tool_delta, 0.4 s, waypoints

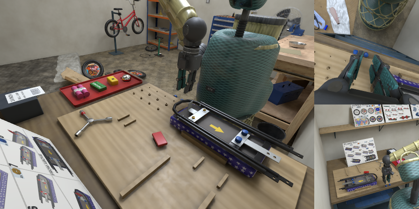R 138 335 644, -2 100 -2, 72 0 -70, 28. Camera 415, 3 56 83, 100 -5 0

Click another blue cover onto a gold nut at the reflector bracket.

R521457534501500500500
